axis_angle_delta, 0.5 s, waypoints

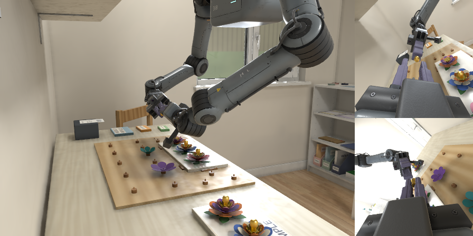R 332 -27 181, 17 98 -10, 71 -19 -68, 9. L 335 51 193, 2 -100 -2, -72 0 -69, 29. Base. Camera 657 1014 381, -34 -92 -20, -94 35 -1

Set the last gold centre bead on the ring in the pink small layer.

right position: 0.3 2.3 1.3; rotation: 0.51 0.16 0.85 11.5; gripper: 0.0
left position: 0.1 0.1 0.3; rotation: -0.58 -0.65 -0.48 1.8
base: 0.0 0.0 0.0
